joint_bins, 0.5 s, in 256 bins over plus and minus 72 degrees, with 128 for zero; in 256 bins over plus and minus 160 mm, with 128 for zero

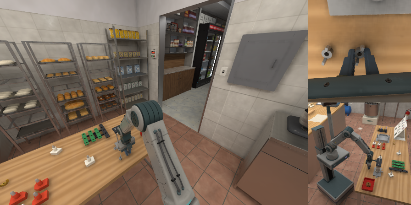R joints -14 38 8 103 -7 40 -4, 543 172 17, 0 0 -100, 48 -88 -1, 17. Torso joints 497. Base. Camera 11 125 697, 85 -24 -47, -27 -96 0

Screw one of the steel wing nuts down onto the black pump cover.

129 118 129 125 130 141 128 0 128 128 128 128
